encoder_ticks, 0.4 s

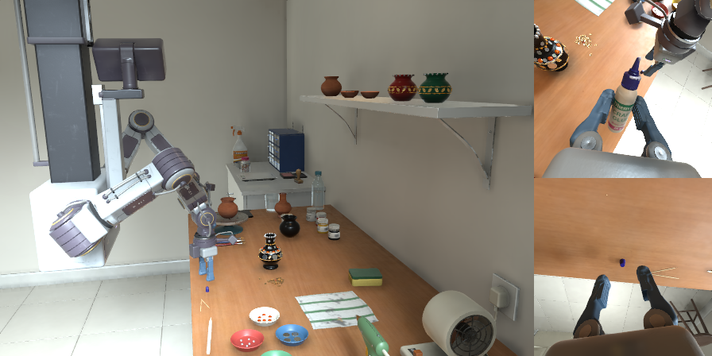R joints 124 -4 55 102 47 -26 -7, 338 -11 60, 0 0 -100, 38 -93 0, 38. L joints 159 33 0 132 -15 -17 -77, 353 145 159, 26 -66 -71, -93 -37 0, 24. Torso joints 362. Base. Camera 302 -1251 611, 18 96 -21, 98 -18 -1
3456,2007,2668,3208,2584,1753,1964,38,3861,2421,2048,3546,1878,1854,1166,24,362,0,0,2048

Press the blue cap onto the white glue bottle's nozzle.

3403,1988,2635,3190,2563,1799,1960,28,3861,2420,2048,3546,1878,1853,1168,23,362,0,0,2048
